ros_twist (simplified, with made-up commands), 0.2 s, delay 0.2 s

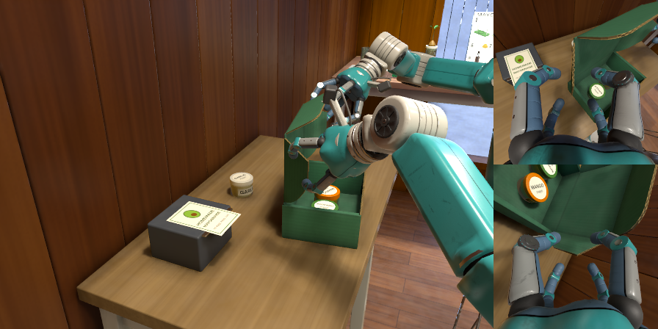R 487 -194 184, 65 51 -56, 76 -39 52, 61, tips 0 -38 123, 37 0 123, 0 37 123, -37 0 123. L 518 86 184, 51 -65 -56, -22 -73 64, 61, tips 0 38 123, 37 0 123, 0 -36 123, -37 0 123. Base. Camera 537 741 486, 13 -90 -42, -99 -14 -2

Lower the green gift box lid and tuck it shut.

right_twist: {linear: {x: 0.029, y: -0.001, z: 0.015}, angular: {x: 0.30, y: 0.59, z: 0.17}}
right_gripper: {position: 0.072}
right_thumb: {thumb_x: 0.000, thumb_y: 0.000, thumb_z: 0.000}
right_index: {index_x: 0.000, index_y: 0.000, index_z: 0.000}
right_middle: {middle_x: 0.000, middle_y: 0.000, middle_z: 0.000}
right_ring: {ring_x: 0.000, ring_y: 0.000, ring_z: 0.000}
left_twist: {linear: {x: 0.029, y: -0.003, z: 0.013}, angular: {x: -0.16, y: 0.60, z: -0.15}}
left_gripper: {position: 0.072}
left_thumb: {thumb_x: 0.000, thumb_y: 0.007, thumb_z: 0.001}
left_index: {index_x: 0.000, index_y: 0.000, index_z: 0.000}
left_middle: {middle_x: 0.000, middle_y: 0.000, middle_z: 0.000}
left_ring: {ring_x: 0.000, ring_y: 0.000, ring_z: 0.000}
cmd_vel: {linear: {x: 0.000, y: 0.000}, angular: {z: 0.00}}
